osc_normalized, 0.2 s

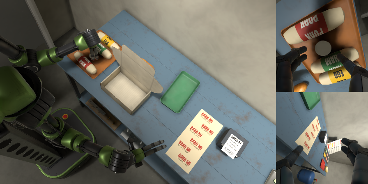R 373 -574 1041, 89 -31 -34, 33 -11 94, 100, tips 0 -59 146, 12 58 146, -12 58 146. L 511 102 931, 0 0 -100, 42 91 0, 78, tips 0 48 146, 12 -47 147, -12 -47 147. Base. Camera 140 -578 2071, 32 24 -92, 74 -67 8

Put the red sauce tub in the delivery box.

[0.000, 0.000, 0.000, 0.000, 0.000, 0.000, -0.59, 0.000, 0.000, 0.000, 0.000, 0.000, 0.000, 0.000, 0.000, 0.000, -0.003, 0.003, -0.022, -0.001, 0.001, 0.030, -0.24, 0.000, 0.000, 0.000, 0.000, 0.000, 0.000, 0.000, 0.000, 0.000, 0.000, 0.000, 0.000]
